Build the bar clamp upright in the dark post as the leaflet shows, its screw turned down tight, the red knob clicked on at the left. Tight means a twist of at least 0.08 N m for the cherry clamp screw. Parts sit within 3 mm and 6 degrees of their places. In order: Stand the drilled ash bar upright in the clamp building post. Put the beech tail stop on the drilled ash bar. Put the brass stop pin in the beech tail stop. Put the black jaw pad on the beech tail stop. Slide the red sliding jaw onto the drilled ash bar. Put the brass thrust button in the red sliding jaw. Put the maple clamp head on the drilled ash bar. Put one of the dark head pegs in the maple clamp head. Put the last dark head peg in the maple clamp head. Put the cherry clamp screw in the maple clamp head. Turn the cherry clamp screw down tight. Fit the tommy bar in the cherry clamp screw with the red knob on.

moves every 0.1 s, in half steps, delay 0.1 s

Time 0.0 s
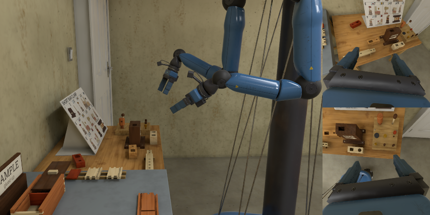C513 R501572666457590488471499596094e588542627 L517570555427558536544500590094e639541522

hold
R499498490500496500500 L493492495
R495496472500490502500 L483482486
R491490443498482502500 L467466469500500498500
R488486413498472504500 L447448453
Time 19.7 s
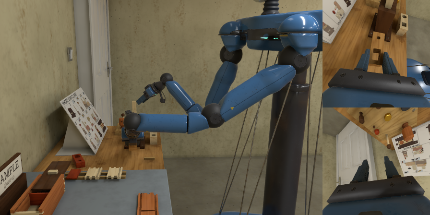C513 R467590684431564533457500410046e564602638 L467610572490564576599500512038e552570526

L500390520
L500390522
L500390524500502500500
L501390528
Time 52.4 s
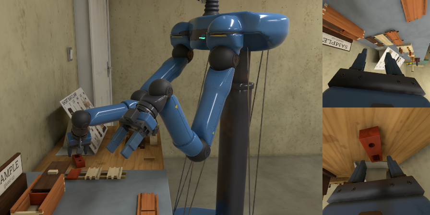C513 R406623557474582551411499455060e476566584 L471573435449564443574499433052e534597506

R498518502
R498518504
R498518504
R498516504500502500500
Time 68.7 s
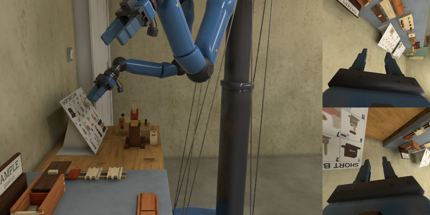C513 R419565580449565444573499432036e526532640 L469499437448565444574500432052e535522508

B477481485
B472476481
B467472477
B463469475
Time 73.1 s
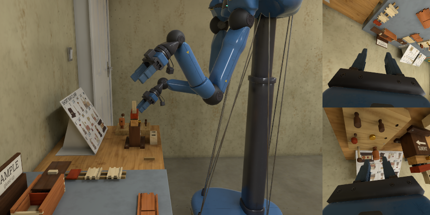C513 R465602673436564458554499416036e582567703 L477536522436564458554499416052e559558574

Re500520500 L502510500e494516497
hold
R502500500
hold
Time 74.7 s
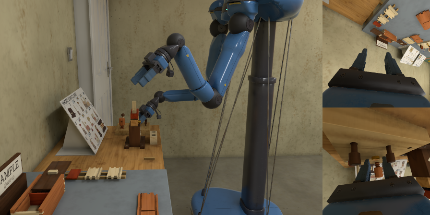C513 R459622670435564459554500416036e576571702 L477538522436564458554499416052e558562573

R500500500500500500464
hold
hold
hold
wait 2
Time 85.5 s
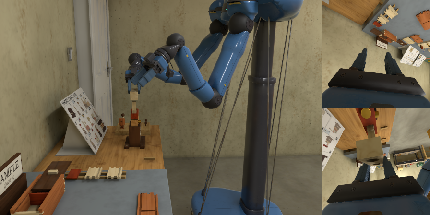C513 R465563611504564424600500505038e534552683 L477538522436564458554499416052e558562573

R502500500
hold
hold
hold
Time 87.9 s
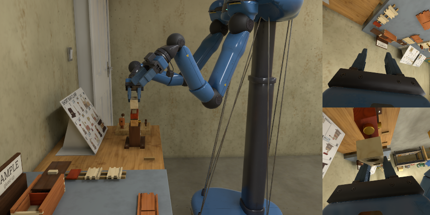C513 R466575610504564423600500505038e536554683 L477538522436564458554499416052e558562573

hold
hold
hold
hold
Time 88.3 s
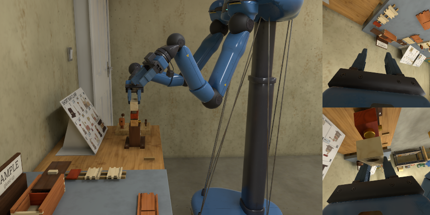C513 R465575610503564423600500505038e536554684 L477538522436564458554499416052e558562573

R500502500500500500514
R500500500
hold
R500498500
R500490502
R501476508
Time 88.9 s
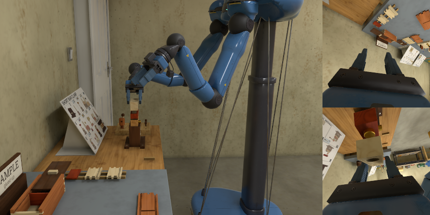C513 R466575611504564424600500505052e536554684 L477538522436564458554499416052e558562573

R502460522500504500500
R506448542500508500500
R514454569502514500500
R519470591502520500500
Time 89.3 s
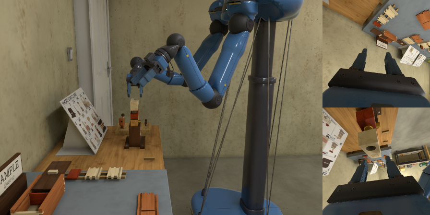C513 R467565620498565424600500498052e539556687 L477538521436564458554499416052e558562573

R522498604502524500500
R522524610502526500500
R520548607502526498500
R519566599504524498500
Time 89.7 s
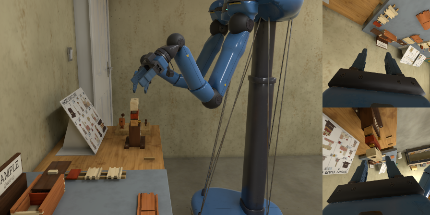C513 R471569643484566427598500479052e552565698 L477538522436564458554499416052e558562573

R519580591504520500500
R518590583502518500476
R515598575502518498500
R514600569502518500500
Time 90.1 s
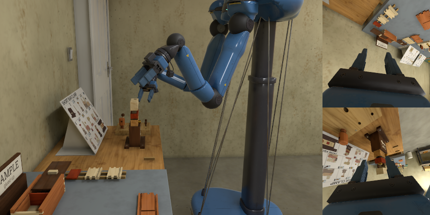C513 R475588662474567431593500465052e568569703 L477538522436564458554499416052e558562573

R514598563502516500500
R511590553502514500500
R508568539502510500500
R506544524502506500500
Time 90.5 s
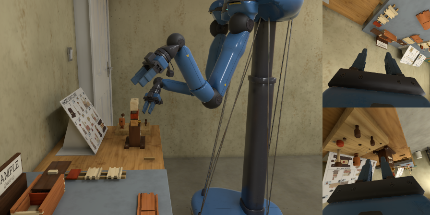C513 R478608674467568434590500455028e576571704 L477538522436564458554499416052e558562573

R503520512
hold
R500500500
hold
R500502498
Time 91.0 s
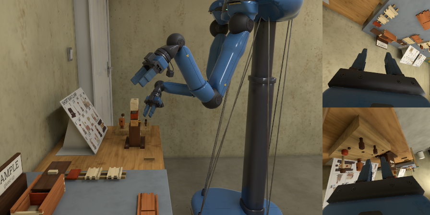C513 R478610675467568435589500454028e577571704 L477538522436564458554499416052e558562573

R497510492
R493522485
R490530481
R490532479
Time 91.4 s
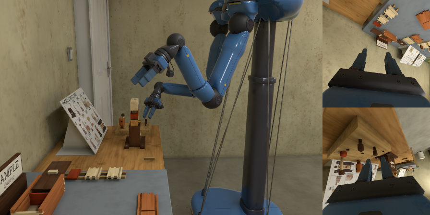C513 R477614673467568435589500454028e576571704 L477538522436564458554499416052e558562573

R492524483
R495516490
hold
hold
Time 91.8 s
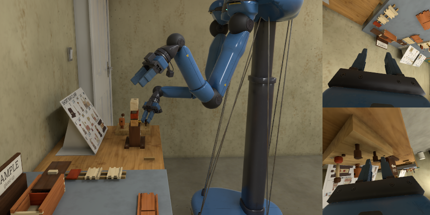C513 R475619670467568435589500454028e574571704 L477538522436564458554499416052e558562573

R500498500500500500472
R500500500
hold
hold
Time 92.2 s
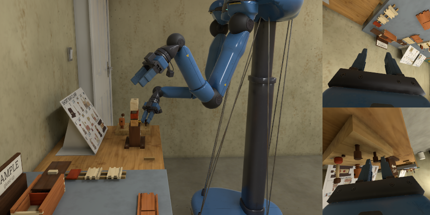C513 R475619670467568435589500454021e574571704 L477538522436564458554499416052e558562573

hold
hold
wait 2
R500492500
R500484500
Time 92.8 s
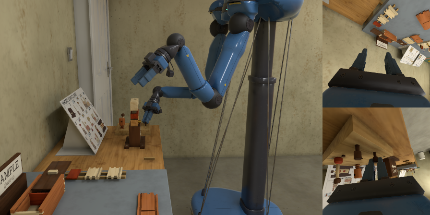C513 R475618670467568435589500454013e574571704 L477538522436564458554499416052e558562573

R500474500
R500462500
R502452496502498502500
R503446492505496508500
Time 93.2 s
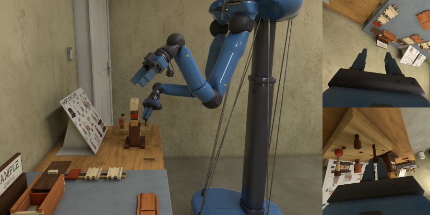C513 R475610670467569435589501455013e575571703 L477538522436564458554499416052e558562573

R504436480510488519500
R507424465517480529500
R508412453526474538500
R509404445530470543500
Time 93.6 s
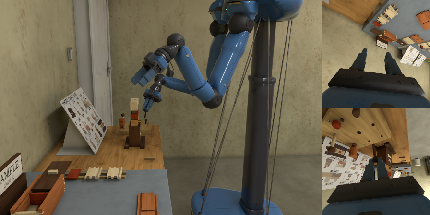C513 R476594663461569440592525469013e577571702 L477538522436564458554499416052e558562573

R511400443534468545500
R511400443536468545500
R511404441538468543500
R511408441540468540500
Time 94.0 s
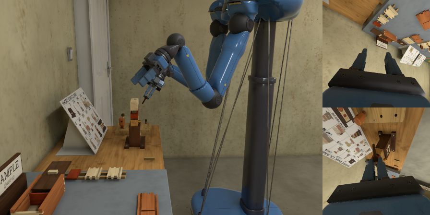C513 R479572650450570449581559503013e574571699 L477538522436564458554499416052e558562573

R513416441542466538500
R513426443544466536500
R513442441548466536500
R513462441549466534500
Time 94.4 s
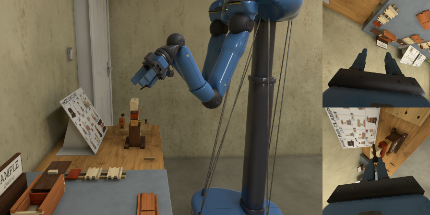C513 R482556637442570459555571544013e566568691 L477538522436564458554499416052e558562573

R513486441549464530500
R513508443549466528500
R513538445551466525500
R513564447550468521500
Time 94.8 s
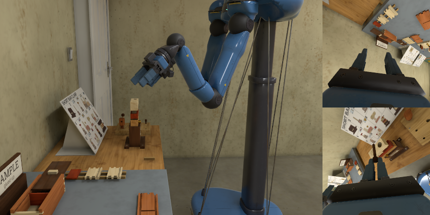C513 R484556625437571469528558576013e565567684 L477538522436564458554499416052e558562573

R511584451546470518500
R510596455540472514500
R505592465533478511500
R498576474525484508500
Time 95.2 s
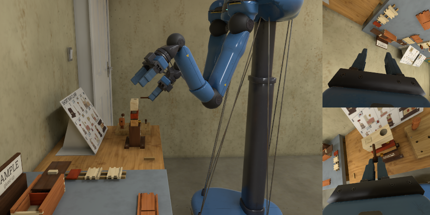C513 R486577614433571480501527596013e571568683 L477538522436564458554499416052e558562573

R495550484512490503500
R493524493506496501500
R494510499
hold
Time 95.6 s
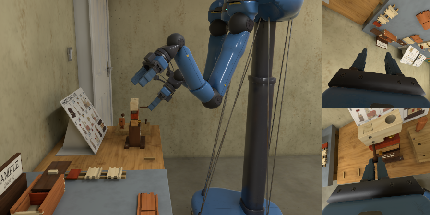C513 R485584611432571482496520598013e571568682 L477538522436564458554499416052e558562573

hold
hold
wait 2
R496500502498498500500
R492500503496498500500
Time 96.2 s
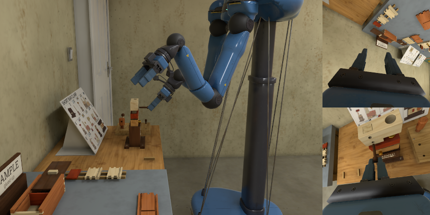C513 R484584612432571481495521598013e571568682 L477538522436564458554499416052e558562573

R490498501
R490498499
R490500499
R490500499
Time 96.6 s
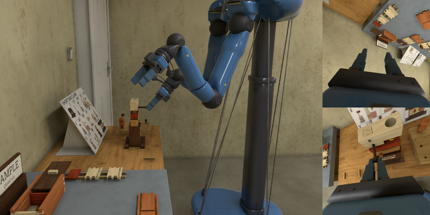C513 R482584612432571480495522597013e570567682 L477538522436564458554499416052e558562573

R490498499
R490498501
R490498501
R490500499
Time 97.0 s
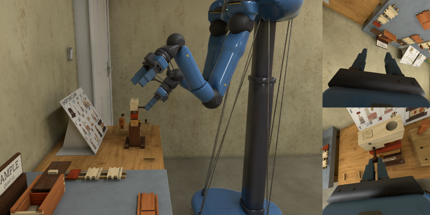C513 R480584612432571480495522597013e569567681 L477538522436564458554499416052e558562573

R490500499
R490500499
R490500499
R492498501
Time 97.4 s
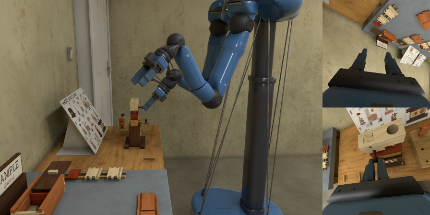C513 R477584611432571480495522597013e567567680 L477538522436564458554499416052e558562573

R492498501
R490500499
R490500499
R490500501
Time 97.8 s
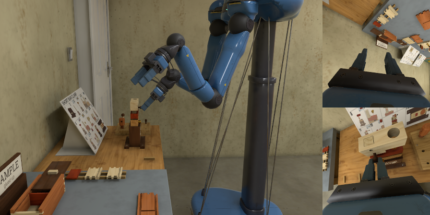C513 R475584611432571480495522597013e566566680 L477538522436564458554499416052e558562573

R490498501
R490498501
R494500501
hold
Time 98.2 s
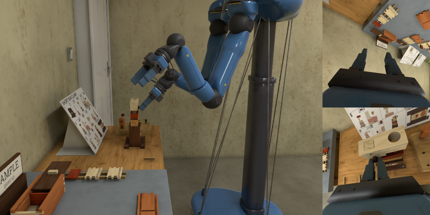C513 R473584611432571480495522597013e565566679 L477538522436564458554499416052e558562573

hold
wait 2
R500500500500500500510
hold
hold
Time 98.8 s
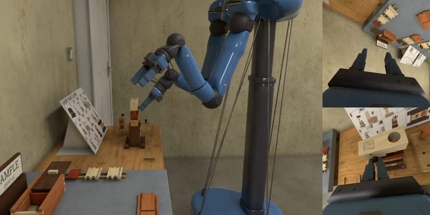C513 R473584611432571480495522597013e565566679 L477538522436564458554499416052e558562573

R502498500
R506492501
R515484507498500500500
R522476516494502499500
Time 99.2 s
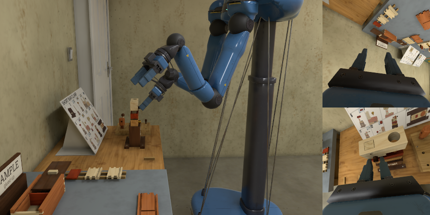C513 R475583612432571480495523597023e566566680 L477538522436564458554499416052e558562573

R527470530486508495500
R520472546471514489500
R510482563458520484500
R501494576450526479500
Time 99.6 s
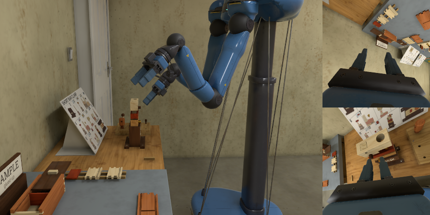C513 R479577622435571472507542590023e570569688 L477538522436564458554500416052e558562573

R496504581445530473500
R494510581447530469500
R496516581448528465500
R498522583450528462500
